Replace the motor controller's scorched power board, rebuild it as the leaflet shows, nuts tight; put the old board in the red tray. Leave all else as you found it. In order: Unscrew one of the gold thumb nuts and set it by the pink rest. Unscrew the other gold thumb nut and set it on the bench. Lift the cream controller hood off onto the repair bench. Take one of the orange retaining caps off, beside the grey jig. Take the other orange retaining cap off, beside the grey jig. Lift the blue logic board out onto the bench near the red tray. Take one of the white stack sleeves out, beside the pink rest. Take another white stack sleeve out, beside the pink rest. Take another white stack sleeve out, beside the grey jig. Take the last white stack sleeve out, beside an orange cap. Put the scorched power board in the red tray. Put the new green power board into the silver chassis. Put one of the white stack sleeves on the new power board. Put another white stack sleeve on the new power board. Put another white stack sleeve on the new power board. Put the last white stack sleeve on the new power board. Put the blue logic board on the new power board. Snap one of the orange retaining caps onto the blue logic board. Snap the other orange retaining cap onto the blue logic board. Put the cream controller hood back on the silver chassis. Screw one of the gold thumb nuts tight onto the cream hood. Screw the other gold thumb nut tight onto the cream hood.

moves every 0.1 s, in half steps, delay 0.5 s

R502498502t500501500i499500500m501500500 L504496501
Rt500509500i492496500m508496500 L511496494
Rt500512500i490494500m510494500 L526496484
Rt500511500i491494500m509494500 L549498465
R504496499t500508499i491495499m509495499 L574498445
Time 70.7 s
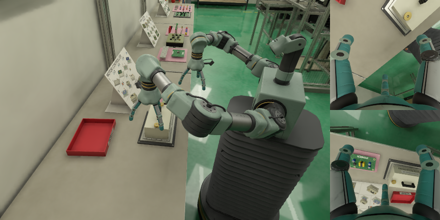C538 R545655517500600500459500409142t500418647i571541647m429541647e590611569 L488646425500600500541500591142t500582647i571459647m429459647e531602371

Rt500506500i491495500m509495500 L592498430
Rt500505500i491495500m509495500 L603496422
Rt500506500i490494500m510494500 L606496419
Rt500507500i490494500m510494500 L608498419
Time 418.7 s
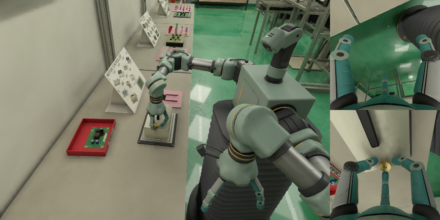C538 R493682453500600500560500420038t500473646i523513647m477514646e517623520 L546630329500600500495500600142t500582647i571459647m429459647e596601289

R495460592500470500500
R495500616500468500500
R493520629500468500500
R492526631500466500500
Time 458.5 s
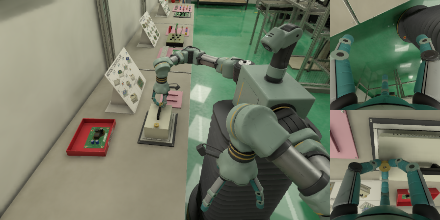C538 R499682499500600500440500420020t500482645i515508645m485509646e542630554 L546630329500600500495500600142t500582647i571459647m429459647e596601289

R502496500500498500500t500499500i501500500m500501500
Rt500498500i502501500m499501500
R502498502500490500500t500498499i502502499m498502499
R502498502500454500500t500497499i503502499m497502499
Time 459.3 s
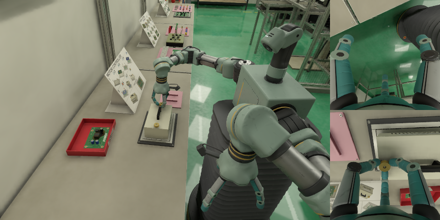C538 R498681499500600500438500422025t500479646i517510646m482510646e542630554 L546630329500600500495500600142t500582647i571459647m429459647e596601289

R502498502500364500500
R502498502500364500500
R502498500500364500500
R502496500500364500500
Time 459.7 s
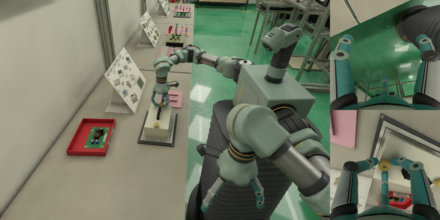C538 R499681499500600500482500402035t500474646i522513646m478513646e542628555 L546630329500600500495500600142t500582647i571459647m429459647e596601289

R502498500500364500500
R504498499500362500500
R504498499500362500500m498503500
R502496500500362502500m499501500
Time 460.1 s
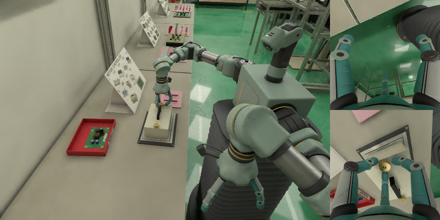C538 R499681499500600500558500418037t500473647i523513646m477513647e542623555 L546630329500600500495500600142t500582647i571459647m429459647e596600289

R502498500500364500500
R500498502500364500500
R502498502500364500500
R502496502498364500500
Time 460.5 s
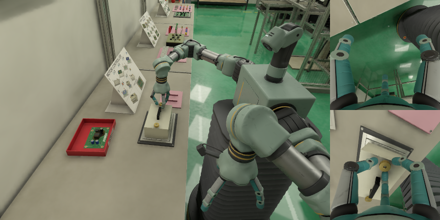C538 R499682499500600500599500484037t500473647i523513646m477513647e542619555 L546630329500600500495500600142t500582647i571459647m429459647e596600289

R502498502498364500500e499476496
R502498502500364500500
R502498502500364500500
R502496500500364500500
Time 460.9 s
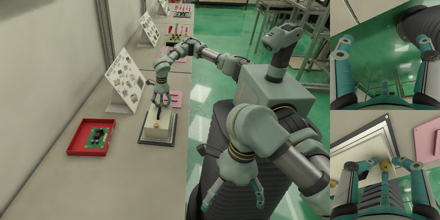C538 R499682499500600500580500560038t500473647i523513646m477514646e541616554 L546630329500600500495500600142t500582647i571459647m429459647e596600289

R502496500500364500500
R502498500500362500500
R502498502500362500500
R502498502500364500500
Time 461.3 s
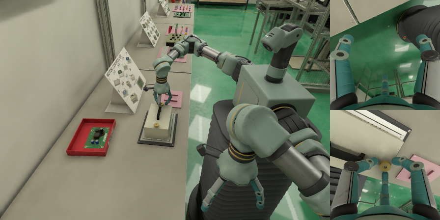C538 R499682499500600500514500599038t500473647i523513646m477514646e542612554 L546630329500600500495500600142t500582647i571459647m429459647e596601289

R502498502500364500500
R502498502500364500500
R502498500500370500500
R502498502500408500500
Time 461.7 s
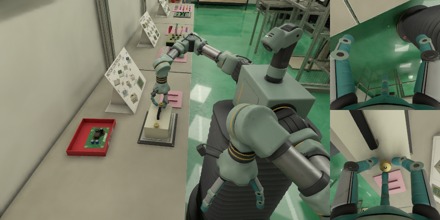C538 R499681499500600500439500579038t500473647i523513646m477514646e541609553 L546630329500600500495500600142t500582647i571459647m429459647e596601289

R500498500500450500500
hold
hold
R504498499i502499501
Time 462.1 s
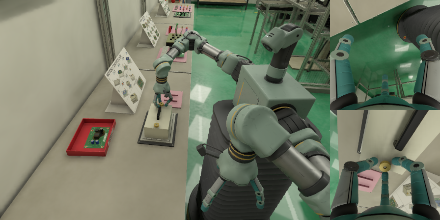C538 R499681499500600500401500512038t500473647i523513646m477514646e541607553 L546630329500600500495500600142t500582647i571459647m429459647e596601289

Ri503499501
Rt500505500i498497500m507496500
Ri497496500m508495500
Rt500505500i497496500m504497500
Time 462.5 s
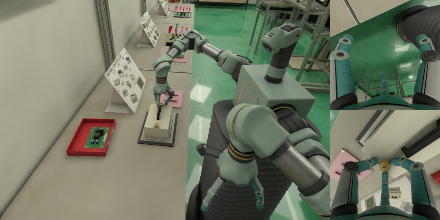C538 R498681499500600500402500481037t500473647i522514646m477514646e541605552 L546630329500600500495500600142t500582647i571459647m429459647e596601289

R502498502t500505500i496497500m504497500
Rt500505500i496498500m500500499
Rt500504498i495498498m506496497
Rt500509495i489494494m514492493
Rt500513493i483490490m520488489
R502496502500524500500t500514493i482490489m521487488
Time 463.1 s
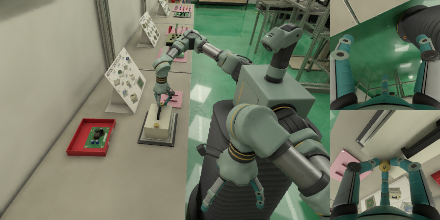C538 R499681499500600500402500481027t500479647i519511647m482511647e541605552 L546630329500600500495500600142t500582647i571459647m429459647e596601289

R502496500498568500500t500514493
R502496500498610500500m519487489
R502496500500634500500i482492490e498508500
R502496502500642500500t500515492i481491489m520486487
R502496500500644500500t500517491i478490487m523484485
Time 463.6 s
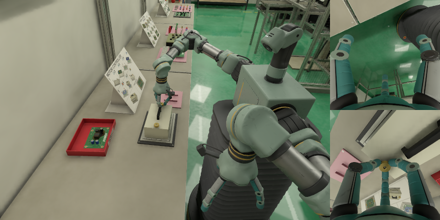C538 R499682499500600500402500481021t500481646i516508645m484510646e541605552 L546630329500600500495500600142t500582647i571459647m429459647e596601289

R502496500500644500500t500519489i475488484m525482482
R504496501500642500500t500520489i474488483m526482481
R504496501500642500500
R504494501500642502500m526482481
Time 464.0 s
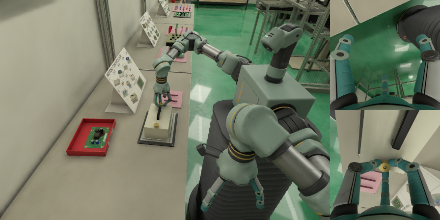C538 R498682499500600500408500540021t500481646i516508645m484510646e541607553 L546630329500600500495500600142t500582647i571459647m429459647e596601289

R504496499500642500500
R504494499500642500500
R504496499500644500500
R504494499500644500500
